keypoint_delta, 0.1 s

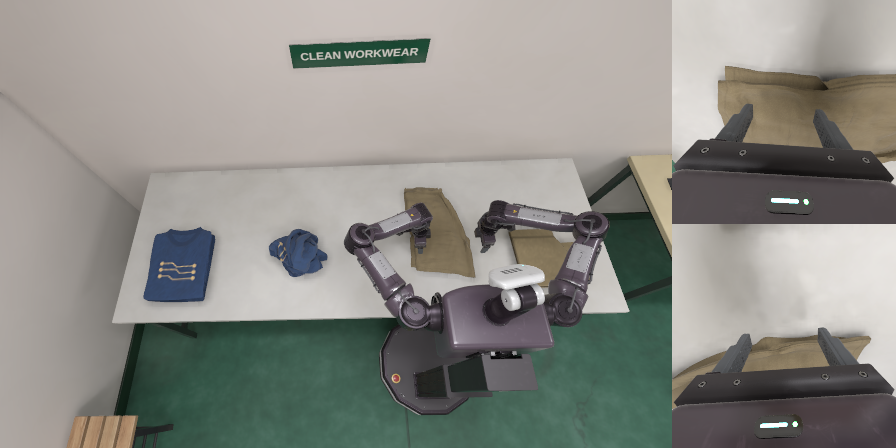R 589 1478 622, 9 100 0, 2 0 -100, 88. L 316 1482 620, 17 99 -1, 4 0 100, 81. Base. Camera 1554, -4 90 44, 100 4 0

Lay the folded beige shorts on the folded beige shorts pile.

R488492523486501502486502502 L506490523486501505490501496 B500500500
